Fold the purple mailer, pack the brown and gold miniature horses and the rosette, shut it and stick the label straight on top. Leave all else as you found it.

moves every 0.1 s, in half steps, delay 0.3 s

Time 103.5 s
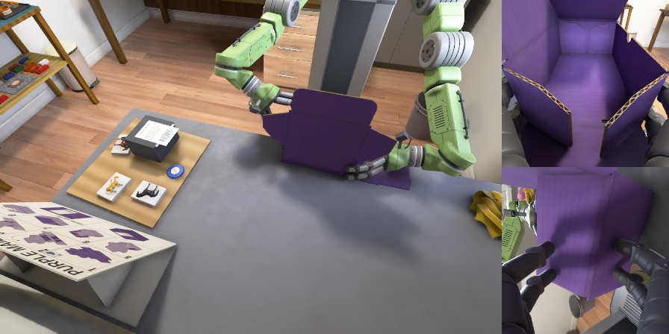C554 R527640392573557463439580503066t518459647i518541647m482541646r482456647e524593479 L571653371407522531531500595126t518576642i518420643m482421643r482577644e633602419

Rr500505500 Lt500507498i500490493m500496497r500505497
Rr500506500 Li500490492r500503497
Lt500502500i500492493m500499499
R503500501499502504500t500502500i500498500m500498501r500505500 Lt500499501i500501501m500502501r500499500
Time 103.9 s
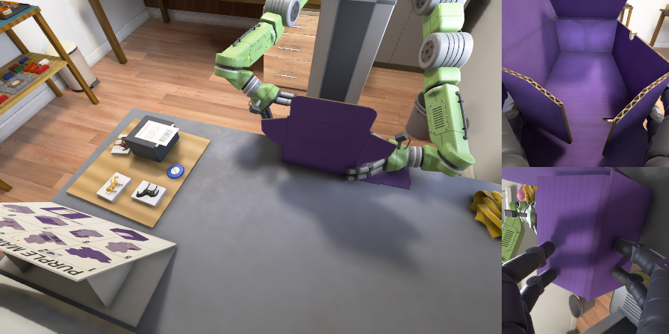C554 R527640392573557463439579503066t518459647i518541647m482541646r482456647e524593479 L571654371407522531531500595126t518581641i518414639m482418643r482582643e634602420

R507504502505508523500i500497500m500496500r500504500e524508517 Li500503503
R513510500511514543500t500507499i500489499m500489499r500511499
R514512498514522552500t500516497i500477495m500477495r500524496 Li500505504m500501501r500499501
R513512494514528550500t500518496i500475494m500476494r500527495 Lt500495502m500507503r500494502
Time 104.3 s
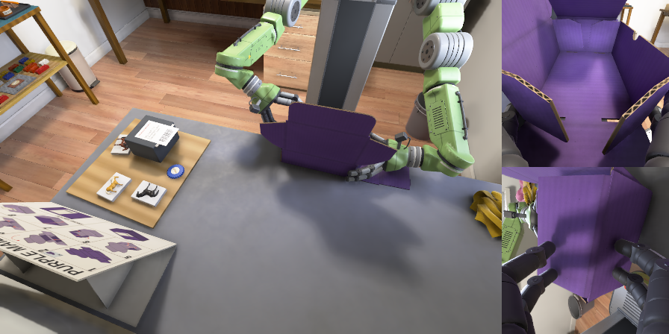C554 R527640392571559462437578504064t518460647i518540647m482540647r482457647e525593479 L571654371407522531531500595126t518585640i518409635m482416641r482583641e633602420

R510512493511526547500t500507499i500490498m500489498r500514498 Lt500489505i500513506m500517507r500485506
R508514493507520544500t500496502i500507503m500504502r500499502 Lt500484506i500520508m500524508r500478507
R507516496504514541500i500511504m500506504r500495503 Lt500485506i500519508m500525508
R504522499503508537500t500500502i500506503m500504503 Lt500494502i500509504m500518506r500485505
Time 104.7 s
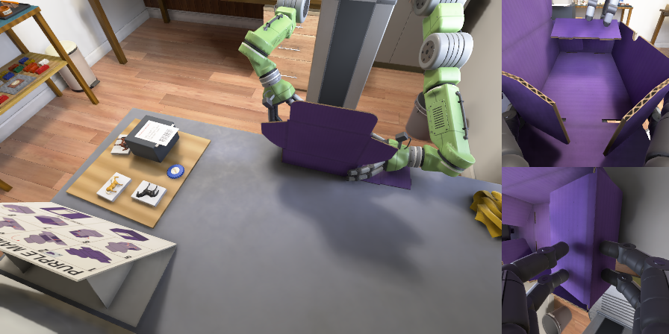C554 R528644391539583461417550523028t518477644i518521643m482525644r482474644e534594486 L571654371407522531531500595126t518584641i518411637m482418642r482580642e634602420

R501520502502504533500t500503501m500501501 Lt500499500i500497499m500511504r500492503
R496520501501502529500t500504500i500499499 Lt500502499i500493497m500507503r500496502
R496520501501500525500t500502499i500493498m500493498r500507498 Lt500504499i500492496m500505502r500498501
R494520502500500521500t500504498i500490497m500489497r500511497 Lt500505498i500496498m500502501r500501500
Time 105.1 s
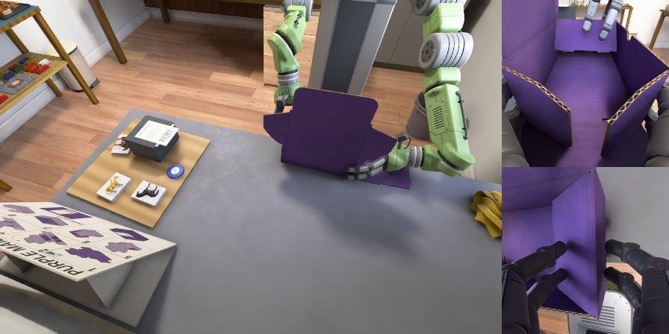C554 R529647390511592462408524532040t518473647i518530647m482530647r482469647e539595489 L571654371407522530531500595126t518575644i518422642m482422644r482576644e634602420

R494514502499498509500t500505498i500491498m500489497r500512497 Lt500503499i500497498m500501500r500502499
R493506504497496497500t500504499i500494499m500493499r500509499 Lt500502499i500498499m500499500r500502499
R493502504497494490500t500504500i500495499m500494499r500508499 Li500503503m500496499r500504499
R493502504496492489500t500504500i500494499m500493499r500509499 Lm500496499r500503499
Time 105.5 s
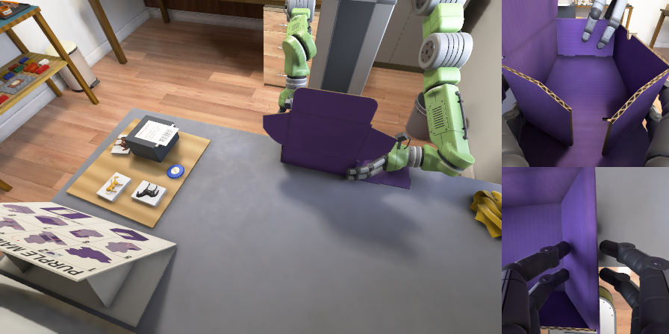C554 R527651390496592462406509532028t518478645i518522645m482523645r482474645e541597490 L571654371407522530531500595126t518580642i518415639m482421643r482579643e633602420

R493502504494492489500t500505499i500493499m500492498r500510498 Li500504503m500498499
R493502504494494489500t500507498i500491498m500490497r500511497
R495502504496494489500t500507498i500491497m500490497r500512496 Lm500501500r500499500
R495502504496494489500t500508498i500491497m500490497r500513496
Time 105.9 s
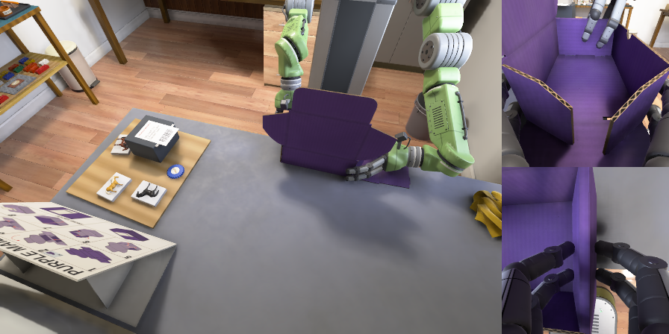C554 R526652390504592460405516527019t518482645i518517644m482518645r482480645e540598491 L571654371407522531531500595126t518582642i518416641m482417642r482582642e633602420

Rt500509497i500490497m500489497r500514495 Li500502501
R499502503499498498500t500510496i500489496m500488496r500516494
Rt500511496i500488496m500487496r500517494 Li500501501
Rt500511495i500487495m500486495r500519493
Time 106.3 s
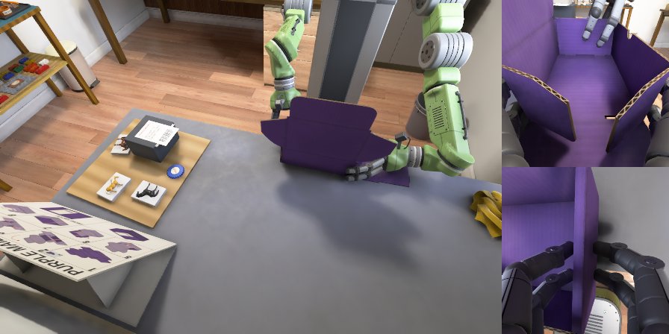C554 R525652391512590457406524523016t518483645i518515644m482516644r482480646e539598492 L571654371407522531531500595126t518582642i518417641m482418642r482582642e633602420

Rt500512495i500486495m500485495r500520492
Rt500513495i500485494m500484494r500521492
Rt500513494i500483493m500483493r500522491 L499496504
Rt500514494i500482493m500481493 L500494508i500502501
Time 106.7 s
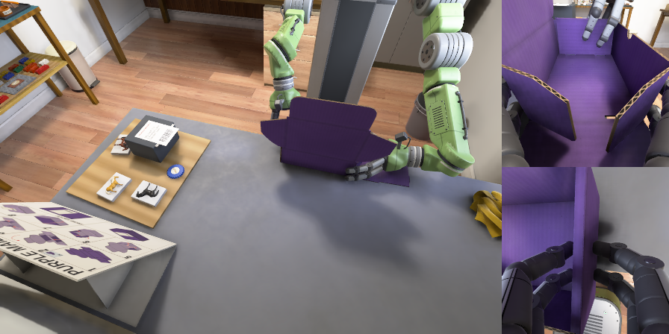C554 R525652391512590457405524522015t518484645i518514644m482515644r482481645e539598492 L571654371407522530531500595126t518582642i518417642m482418642r482582642e633602420

Ri500481492m500480492r500521491 L502494508
Rt500513494i500480491m500479491r500520491 L502496506t501500501
Rt500513494i500480490m500479490 Li500504502
Rt500512494i500481490m500479489r500516492
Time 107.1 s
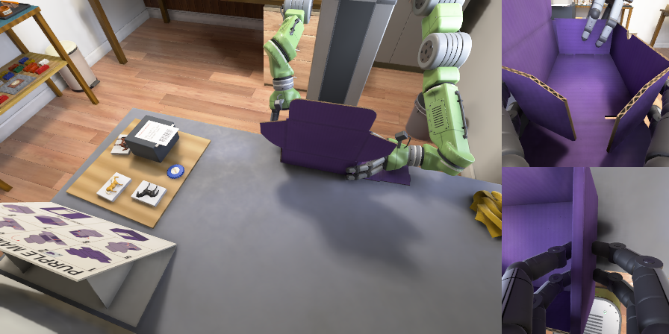C554 R525652391512590458405524523010t518486644i518513644m482514644r482486644e539598492 L571653372407522530531500595126t518582641i518416641m482418642r482582642e634603421

Rt500513494i500481490m500480490r500515492 Li500505502r500499501
R503498501501502502500t500513493m500479489r500516491 Li500506503
R504498501504506513500t500514493i500479489m500478488r500518491 Lt500498501
R506498500507510523500t500515492i500478488m500477487r500518490 L499500503
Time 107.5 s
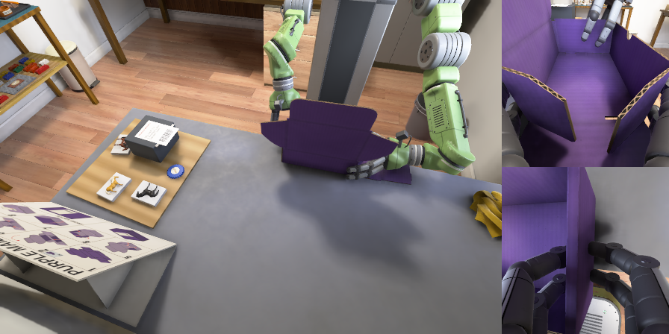C554 R525652391512590458405523522004t518489643i518509643m482511643r482490643e539598492 L572653372407522530531500595126t519583642i518416641m482418642r482582642e634603422

R508500498508512527500 L499502503i500506503
R506500498509512529500 Lt499498501
R506500498509512529500i500477487m500476486r500518491 L497502503t499497501
R506500498508512525500 L497502503
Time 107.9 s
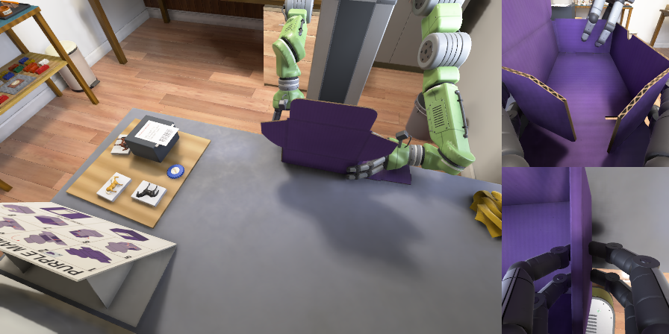C554 R525652391500592461405512528004t518490642i518509643m482511643r482491642e540598492 L572653372407522530531500595126t519583642i518417641m482418642r482583642e634603421

Ri500476486m500475486r500516492 Li500507503
R503500501502502506500 Lr500498501
hold
Li500506503
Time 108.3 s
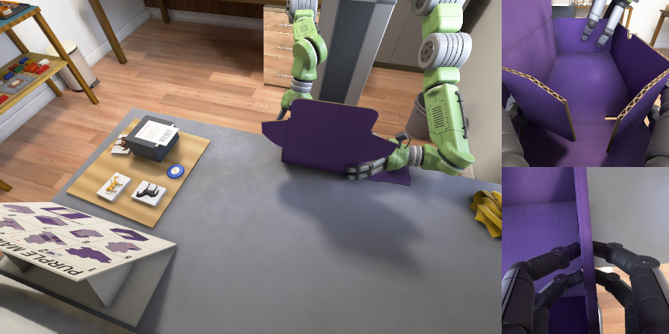C554 R525653391480592467407493535003t518491642i518510643m482511643r482492641e542597489 L572654372407522530531500595126t518582642i518417641m482418642r482582642e634603421

Rt500508496i500483491m500482491r500510496
Rt500502499i500496498m500496498r500503499
Rt500499500i500501500m500501500r500499500
Rt500499500i500501500m500501500r500499500
Rt500498500i500501500m500501500r500498500 Lt501499501
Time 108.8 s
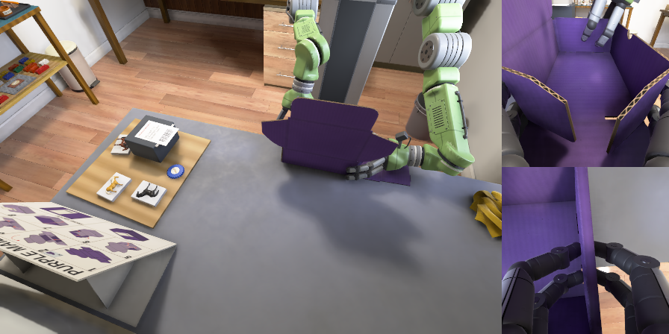C554 R525652391479592467407492535004t518491642i518510643m482511644r482492641e542597489 L572654372407522530531500595126t518582642i518418641m482418642r482582642e634603421

Rt500497500i500501499m500501499r500498500
R500498500t500496501i500503500m500503500r500496501
Rt500498501m500503500
Ri500502500m500502500r500498500 L499500503t500498500i500505503
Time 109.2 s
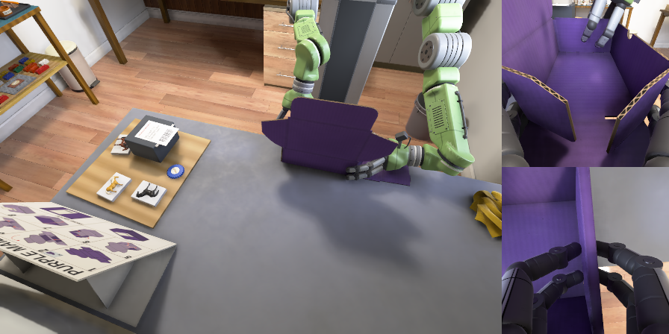C554 R526653391479592468407491535009t518489642i518513644m482515644r482490642e542597488 L572654372407522530531500595126t518582642i518418642m482418642r482582642e634603421

Ri500500499
Ri500499500m500499500
Rt500500499m500499500 Lt499498501
hold
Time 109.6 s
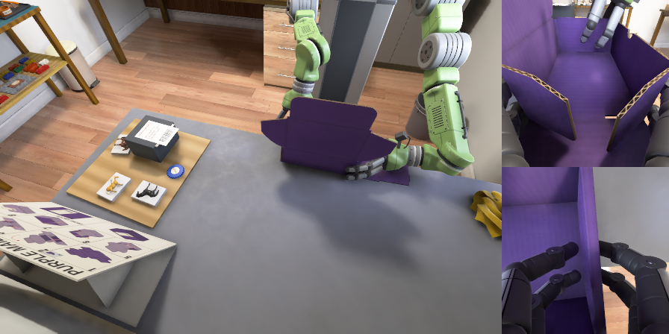C554 R526653391479592468407491535015t518486643i518516644m482518644r482487642e542597488 L571654372407522530531500595126t519582642i518419642m482418642r482582642e634603421

hold
Li500504502r500498501
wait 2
R499468503502498493500
R497436503505496488500i500498499e493482485
R495424504507492487500e491486480 Lr500497500e499498498
R495432504509486489500t500493505i500502503m500502503r500494505e489490472 Li500503502e499496498
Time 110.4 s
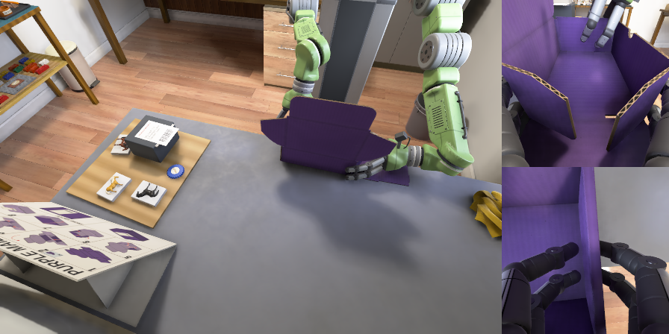C554 R526652391480592468407492535014t518486642i518516644m482517644r482487642e542597488 L571654372407522530531500595126t518582642i518419642m482418642r482582642e634603421

R499450496516462497500t500495505i500506503m500500503r500496505e489484457 Lt500499501
R503468489523438505500t500498503e489480445
R504484486522424510500t500503501m500495500r500503501 Li500504501r500499501
R506492486518418511500t500504500m500494499r500505500
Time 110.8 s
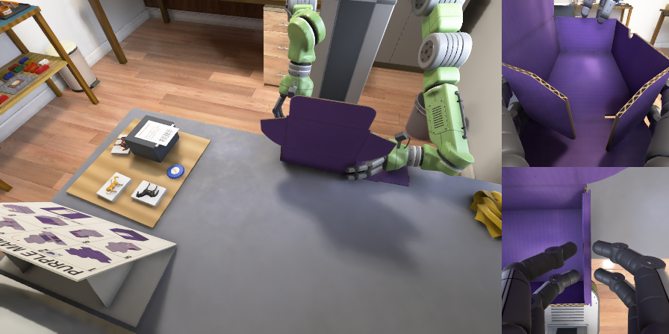C554 R525638391490595471404498526019t518482645i518517645m482519646r482483645e541595485 L571654372407522530531500595126t518582642i518418642m482418642r482581641e634603421

R507496489514414512500t500504500m500494500r500505500
R508498493511414513500t500505500m500495500r500505500 Lr500498502
R508502498507414515500t500504500m500495500r500505500
R506502498506414513500t500504500m500495500r500505500
